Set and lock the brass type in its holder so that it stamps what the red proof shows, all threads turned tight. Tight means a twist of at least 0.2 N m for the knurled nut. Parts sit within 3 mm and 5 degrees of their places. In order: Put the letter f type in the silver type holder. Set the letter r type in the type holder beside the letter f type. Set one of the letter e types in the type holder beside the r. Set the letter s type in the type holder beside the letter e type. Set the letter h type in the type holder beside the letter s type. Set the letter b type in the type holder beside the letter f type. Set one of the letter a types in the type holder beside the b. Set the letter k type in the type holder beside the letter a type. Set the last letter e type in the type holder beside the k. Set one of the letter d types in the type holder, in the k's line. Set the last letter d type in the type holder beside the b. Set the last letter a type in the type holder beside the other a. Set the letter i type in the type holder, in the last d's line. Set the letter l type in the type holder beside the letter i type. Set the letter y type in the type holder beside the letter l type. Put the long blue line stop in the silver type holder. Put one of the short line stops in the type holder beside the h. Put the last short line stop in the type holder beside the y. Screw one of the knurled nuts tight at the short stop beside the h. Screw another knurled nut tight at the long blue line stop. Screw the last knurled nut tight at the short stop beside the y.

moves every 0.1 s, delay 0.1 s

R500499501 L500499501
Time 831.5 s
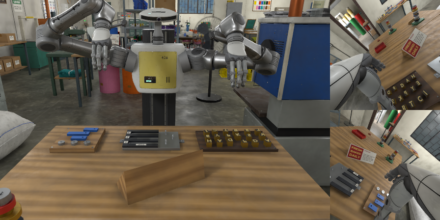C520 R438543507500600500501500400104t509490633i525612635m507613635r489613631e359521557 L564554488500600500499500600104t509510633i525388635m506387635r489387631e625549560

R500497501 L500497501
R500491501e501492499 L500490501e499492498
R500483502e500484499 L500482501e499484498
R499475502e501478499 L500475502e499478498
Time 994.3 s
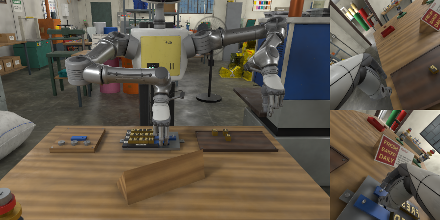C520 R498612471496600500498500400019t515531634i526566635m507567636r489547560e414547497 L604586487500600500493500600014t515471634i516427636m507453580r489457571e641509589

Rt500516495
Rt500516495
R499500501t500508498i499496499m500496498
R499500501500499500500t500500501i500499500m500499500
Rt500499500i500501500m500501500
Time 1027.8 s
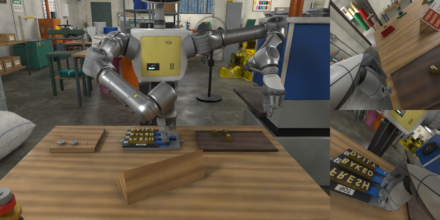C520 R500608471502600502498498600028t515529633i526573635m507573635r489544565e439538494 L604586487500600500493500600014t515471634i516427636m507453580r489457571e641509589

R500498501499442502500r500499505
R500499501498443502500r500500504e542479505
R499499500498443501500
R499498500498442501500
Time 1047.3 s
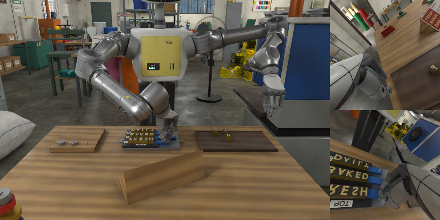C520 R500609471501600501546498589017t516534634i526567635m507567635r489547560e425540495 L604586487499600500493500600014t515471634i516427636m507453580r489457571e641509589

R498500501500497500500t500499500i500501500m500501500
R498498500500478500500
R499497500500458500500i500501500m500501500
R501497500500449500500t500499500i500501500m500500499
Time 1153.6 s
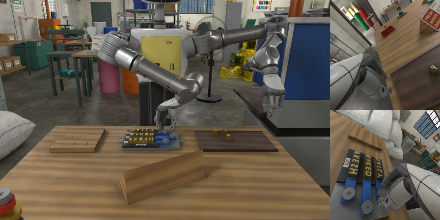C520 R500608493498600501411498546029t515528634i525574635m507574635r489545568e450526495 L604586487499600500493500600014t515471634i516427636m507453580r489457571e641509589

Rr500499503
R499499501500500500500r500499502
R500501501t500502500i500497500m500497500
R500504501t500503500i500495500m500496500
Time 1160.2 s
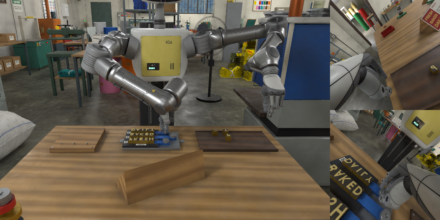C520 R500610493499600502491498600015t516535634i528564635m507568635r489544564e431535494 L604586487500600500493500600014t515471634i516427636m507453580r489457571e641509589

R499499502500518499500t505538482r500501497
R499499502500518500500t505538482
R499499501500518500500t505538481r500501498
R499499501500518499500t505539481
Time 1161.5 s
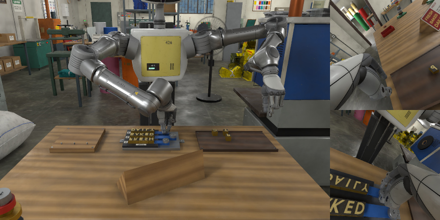C520 R500610493500600502538498593015t516534634i528564635m507568635r489547560e418536495 L604586487499600500493500600014t515471634i516427636m507453580r489457571e641509589

R499499501500512500500t506539481
R499499501500507499500t506539481
Rt506538481m499480490
Rt506538481
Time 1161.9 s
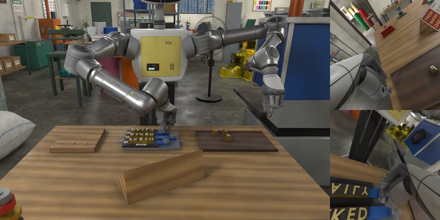C520 R499610493501600502545498589015t516535634i528564634m508569635r489547560e415536496 L604586487500600500493500600014t515471634i516427636m507453580r489457571e641509589

Rt506539481i495484493
Rt503521493i497492497m498489496
Rt500501500i500499500m499500500
R500497501500491500500t500499500i501500500
R500495501500475500500i500501500m500501500
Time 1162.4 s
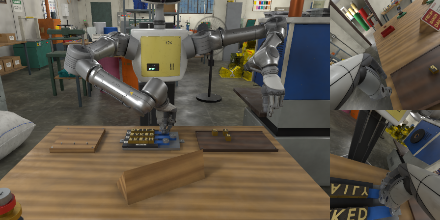C520 R499610493501600502541498591019t516532634i528565635m508570635r489547560e416536495 L604586487500600500493500600014t515471634i516427636m507453580r489457571e641509589

R500495500500464500500t500500499
R500496500499460501500i499501499m500501499
R500498501499458501500t499496500i500504500m500504500
R500499501500458501500t499495500i499507500m499505500r500498505
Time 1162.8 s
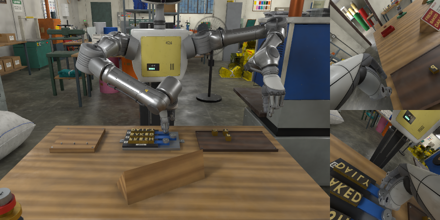C520 R500608493500600502486498599022t515531633i528567634m508572635r489547560e431534494 L604586487500600500493500600014t515471634i516427636m507453580r489457571e641509589

R500499501500468501500t499496501i499506501m499503501
R499499501500484501500m499500500r500499506
R498499501500495500500i499501500r500499506
Ri499500500r500499505
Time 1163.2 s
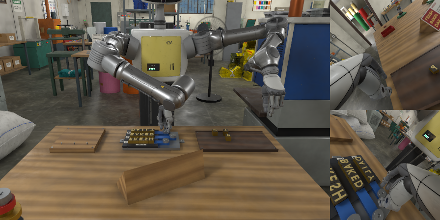C520 R500608493500600502458498591030t515527634i526573635m507574635r489544569e439533494 L604586487500600500493500600014t515471634i516427636m507453580r489457571e641509589

hold
R499501501t501505500i500497500m500497500r500499502
R499503501t501506500i500496500m500495500
R499504501t501505500i500496500m500495500
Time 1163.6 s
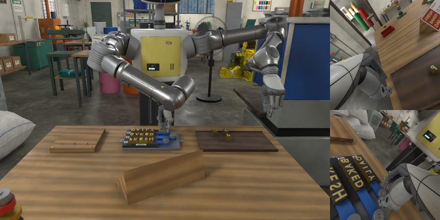C520 R500609493499600502458498591024t515531634i526571635m507571635r489543571e439533494 L604586487499600500493500600014t515471634i516427636m507453580r489457571e641509589

Rt500501500i500496500m500495500
Ri500496500m500498500
R499499501499500500500i500495500m500501500
R499500500499502500500t502516495i499494498m500493497r500500498
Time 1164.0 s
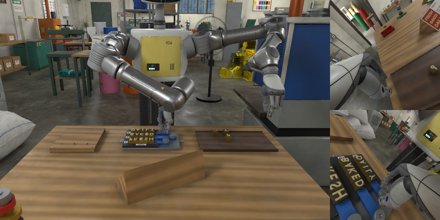C520 R500610493499600502458498591021t515531635i526567636m507569636r489543572e439533494 L604586487500600500493500600014t515471634i516427636m507453580r489457571e641509589

R499500500500507500500t503531489i497488496m499486494r500500497
R499499500500512500500t503530488i497487495m499485494r500500497
R498499501500515500500t503529489r500500497
R498499501500517500500t503530488i498485494m499484493r500500497
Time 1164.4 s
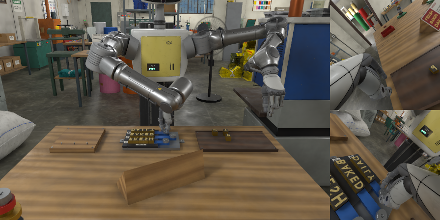C520 R500610493499600501473498596017t516534634i526567635m506568635r489543568e436535494 L604586487499600500493500600014t515471634i516427636m507453580r489457571e641509589

R499499501500518499500t504533486i497483494m499482492r500500497
R499499501500518499500t504537483i497483493m499481491r500500497
R499499501500518499500t505539481i496482492m500480490r500501497
R499499501500518500500t504539481i496483493r500501497
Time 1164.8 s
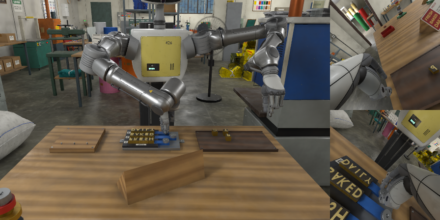C520 R500610493500600502501498600016t516535634i527565634m507568635r489544563e429536494 L604586487500600500493500600014t515471634i516427636m507453580r489457571e641509589

R499499502500518500500t504539481
R500499501500518499500t504538482r500501498
R500499501500518499500t504538481m498478489
R501499501500515499500t504538481i496486494r500501499
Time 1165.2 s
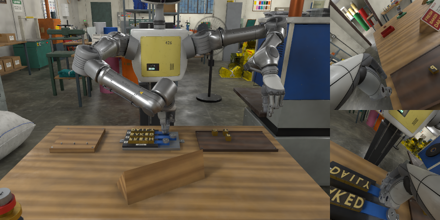C520 R499610493500600502526498597015t516535634i526563634m508570635r489545561e421537495 L603586487500600500493500600014t515471634i516427636m507453580r489457571e641509589

Rt504538482r500502499
Rt504538482m497476489
R502498500500501500500t504538482i497487495
R503498500t504538482
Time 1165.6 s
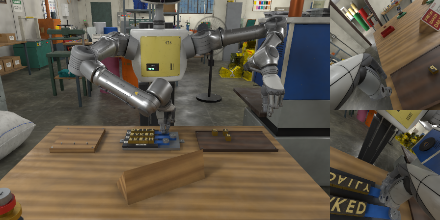C520 R498610493500600502530498596014t516536634i525562634m507570636r489547560e419537495 L603586487500600500493500600014t515471634i516427636m507453580r489457571e641509589

Rt504537482i498488495m498476488
R504499500499502499500t504537482m498475488
R503499500499505499500t504537482
R503499500499509500500t503537482i497489495e495497501
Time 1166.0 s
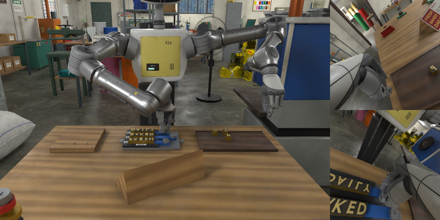C520 R498610493500600502533498594012t516537633i525560633m504570636r489547560e418537495 L603586487500600500493500600014t515471634i516427636m507453580r489457571e641509589

R504499500499513500500t503536482i498491496m501474487
R504498500499512500500t503536482
Rt503536482m499473486
R504498500500502499500t503536482
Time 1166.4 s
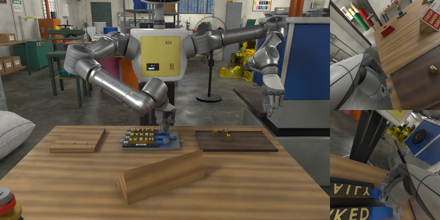C520 R498610493500600502545499589012t516537633i526560633m513570636r489547560e415536496 L603586487500600500493500600014t515471634i516427636m507453580r489457571e641509589

Rt503536482
Rt503536482
Rt501519493i499496498m495486494
Rt500499500i500499500m500499500
Ri500501500m501500500
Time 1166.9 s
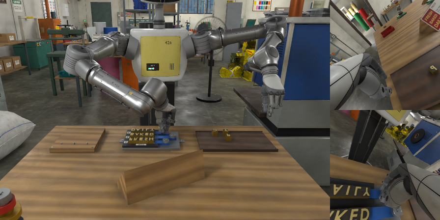C520 R498610493500600502546498589014t516536633i526561633m512571636r489547560e414536496 L603586487500600500493500600014t515471634i516427636m507453580r489457571e641509589

Rm501500500
Rt500501500i499501500
Rt500500499i499502500m500501500
R503497500499491499500t499496499i500506500m500504499
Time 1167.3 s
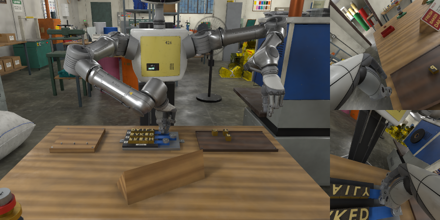C520 R499610493500600502546498589018t516533634i527563634m513572637r489547560e415536496 L603586487500600500493500600014t515471634i516427636m507453580r489457571e641509589

R503495499499475500500t499493500i500510501m499505499r500498505
R502494500500463500500t499494501i499510501m495502499
R501496500500458500500t499497501m495499500r500499506
R500499501499458500500t500500501i499501501m496498500r500499506
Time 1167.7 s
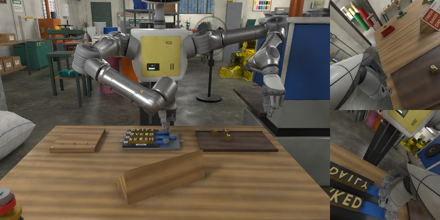C520 R500608493501600502494498600033t515526634i526575635m508575635r489545566e427535494 L604586487499600500493500600014t515471634i516427636m507453580r489457571e641509589

R500499501499458501500t500501500m498498500r500499505
R499499501500467501500
R499498501500483501500r500499502
hold
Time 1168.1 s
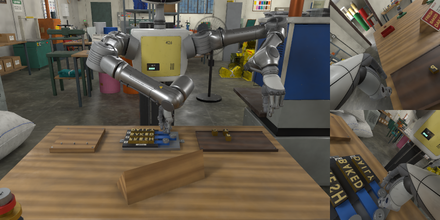C520 R500608493500600502459498591030t515527634i526574636m507574635r489544571e438533494 L604586487499600500493500600014t515471634i516427636m507453580r489457571e641509589

hold
hold
R500502501t500503500i500496500m500496500
R500505501t501504500i500494500m500495500
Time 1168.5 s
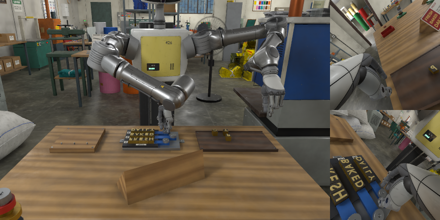C520 R500609493499600502459498591026t515529634i526571636m507572635r489543571e439533494 L604586487500600500493500600014t515471634i516427636m507453580r489457571e641509589

Rt501504500i500494500m500495500
Rt501504500i500494500m500495500
Rt501503500i500499499m500500499
Rt500506498i499494498m500496498
R499500500500504500500t502521493i498487496m499489495r500501497
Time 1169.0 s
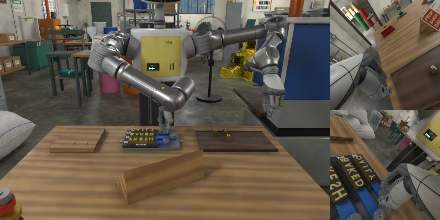C520 R500610493499600502459498591020t516532634i526569636m507569635r489543571e439534494 L604586487500600500493500600014t515471634i516427636m507453580r489457571e641509589

R499499501500509500500t504534485i497479493m499481492r500500497
R499499501500514500500t504538482i496477491m499480491r500500497
R499499500500516499500t504538482r500500497
R499499500500517499500t504538482r500500497
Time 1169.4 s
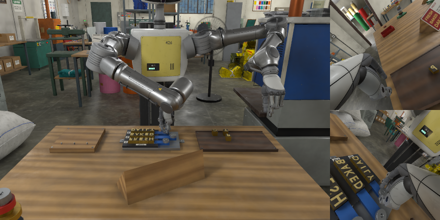C520 R500610493499600502473498596016t516534633i527566636m508567635r489543568e435535494 L604586487500600500493500600014t515471634i516427636m507453580r489457571e641509589

R498499501499518500500t504537482m498480490r500500497
R499499501499518500500t504537482r500501497
R499499501500518499500t504538482r500501497
R499499500500519499500t505538482i495480492r500501497
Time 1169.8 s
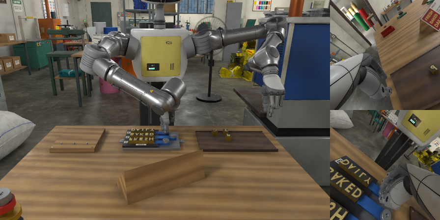C520 R500610493500600502500499600016t516534634i527565635m509568635r489544563e428536494 L604586487499600500493500600014t515471634i516427636m507453580r489457571e641509589

R499499500500519500500t505538482
R499499501500518500500t505538482m496479490r500501498
R501499501500517499500t505537482i496482492m496477489
R502499500500511499500t505538482i496484493r499502499
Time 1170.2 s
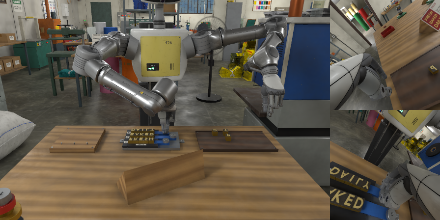C520 R499610493499600502523498597015t516535633i526563635m508569635r489545561e421537495 L603586487500600500493500600014t515471634i516427636m507453580r489457571e641509589

R502499500500505499500t505538482
Rt505538482i497485494
Rt505538482
Rt505538482
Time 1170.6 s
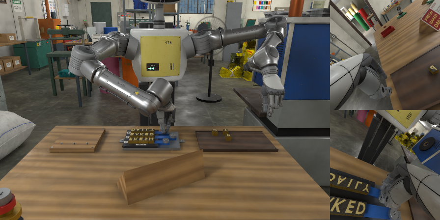C520 R499610493500600502529498596015t516535633i527562635m508569635r488547560e420537495 L603586487500600500493500600014t515471634i516427636m507453580r489457571e641509589

R503499500499504500500t505538482
R502499500499508500500t505538482
R502499500500512499500t505538482e492498501
R502499500500514499500t505538482i496486494
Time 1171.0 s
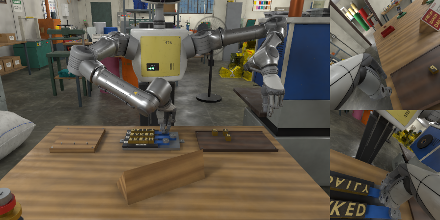C520 R499610493500600502538498592015t516535633i527561634m508570636r488547560e417537495 L603586487500600500493500600014t515471634i516427636m507453580r489457571e641509589

R503499499499510499500t505538481
R504499499t505537482i497488495m497475488
Rt504536482
Rt504536482i496486493m501479490
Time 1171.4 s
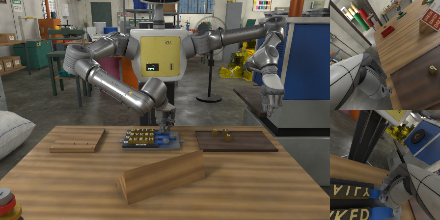C520 R498610493501600502546498589010t516537633i527561634m499566635r488547560e414536496 L603586487500600500493500600014t515471634i516427636m507453580r489457571e641509589

Rt503527489i496488495m506486494
Rt501509497i499495498m502495498
Rt500499500i500498499m498499499
Ri500499500
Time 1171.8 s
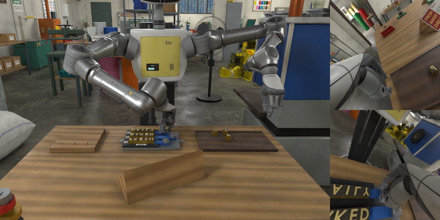C520 R499610493501600502546498589014t516535633i527562635m500568635r488547560e414536496 L603586487500600500493500600014t515471634i516427636m507453580r489457571e641509589

Rt500500499i499500500m499500500
R504495500m499501500
R503491500t500498500i500504499m501504500r500499502
R501485500t499494501i499510500m502507501r500498505
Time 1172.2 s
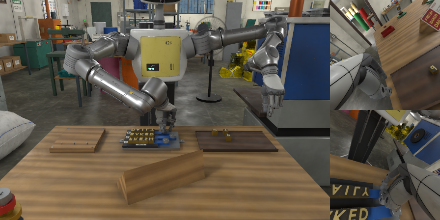C520 R500608493501600501546498589020t516533633i527566635m499571635r488546562e415535496 L604586487500600500493500600014t515471634i516427636m507453580r489457571e641509589

R496483499t499494501i498510499m505506500r501497507
R488485499500498500500t499496501i499507501m504503500r501498507
R479487498500495500500i499502501m504500500r500499505
R460483494500491500500m503498500r500500503
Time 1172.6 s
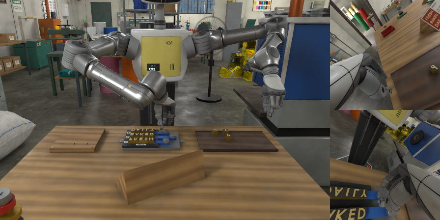C520 R495602492501600501543499590031t515527634i526574635m504575635r489544569e411531496 L604586487499600500493500600014t515471634i516427636m507453580r489457571e641509589

R444477491500488501500i500499500r500500502
R435476490500487501500
R434477489499487501500m501500500
R434481489499486501500
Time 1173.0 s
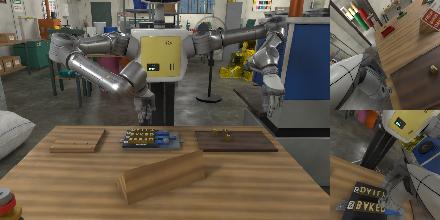C520 R470593487501600500527500596030t515527634i526573635m506573635r489544571e395524502 L604586487499600500493500600014t515471634i516427636m507453580r489457571e641509589

R434483489500486501500
R435487490500487501500
R439489490500488501500
R454493493500490501500e487491509
